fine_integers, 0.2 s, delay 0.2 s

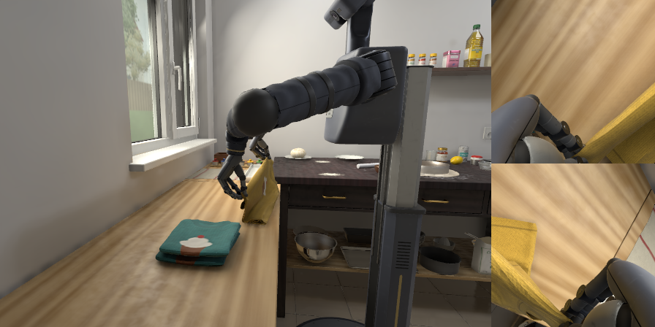R 350 -275 1016, -54 -27 -80, 84 -21 -50, 0, tips 15 35 125, 21 51 126, 5 51 127, -12 47 122, -28 49 109. L 406 99 951, -48 13 -87, -84 21 50, 0, tips 16 -37 125, 21 -51 126, 6 -51 125, -13 -47 122, -28 -49 109. Base. Camera 275 966 1206, 13 -98 -17, -99 -14 0
34973,-27475,101610,-21339,-18681,9227,46,1473,3515,12535,2102,5055,12571,498,5067,12726,-1232,4748,12199,-2761,4874,10935,40564,9905,95084,17032,-21860,-5949,0,1566,-3697,12501,2144,-5106,12589,627,-5081,12534,-1257,-4709,12162,-2789,-4907,10924,0,0,0

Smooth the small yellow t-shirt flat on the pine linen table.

37488,-27624,100442,-20966,-19170,9242,0,1979,7623,10433,1867,2812,11518,500,3560,11899,-1221,4685,12171,-2752,4871,10935,41339,10004,94172,17477,-21446,-5942,0,2029,-7620,10428,1854,-2842,11501,515,-4013,11935,-1255,-4693,12154,-2774,-4981,10923,-4,0,-1
